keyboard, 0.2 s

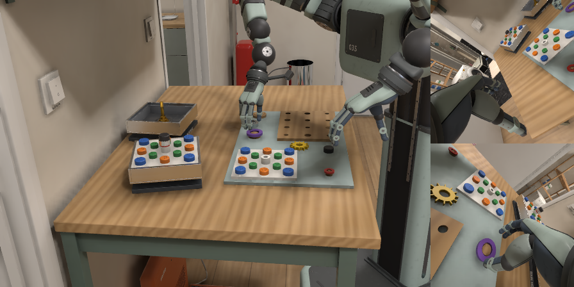R 84 505 1287, 0 100 0, -52 0 -86, 57, tips 13 4 104, 20 74 105, 5 74 105, -8 34 56. L 264 380 859, -1 100 0, 100 1 -4, 81, tips 13 10 103, 18 -89 104, 3 -89 105, -11 -90 102. Base. Camera 563, -2 40 91, 100 5 0

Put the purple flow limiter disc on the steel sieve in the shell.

R> d2 f4 w6
